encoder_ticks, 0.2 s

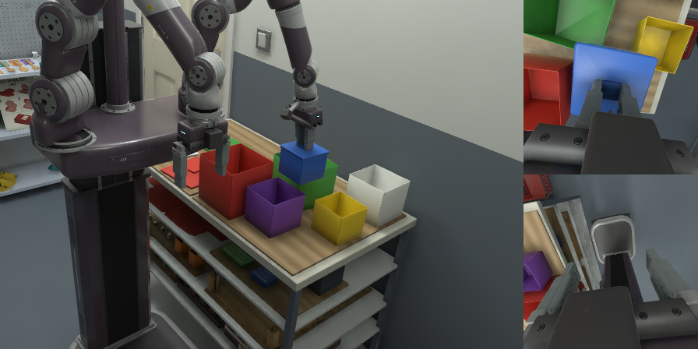R joints -30 12 12 114 0 42 30, 350 -19 1138, 0 0 -100, 0 -100 0, 94. L joints 53 4 34 118 -20 16 52, 231 447 1057, 1 16 -99, 100 -7 0, 25. Torso joints 830. Base. Camera 1075 -558 1619, -63 63 -46, 67 74 9
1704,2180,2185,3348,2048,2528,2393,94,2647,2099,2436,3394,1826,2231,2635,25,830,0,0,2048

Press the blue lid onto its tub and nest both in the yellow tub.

1704,2180,2185,3348,2048,2527,2392,94,2635,2110,2429,3378,1833,2243,2638,0,830,0,0,2048
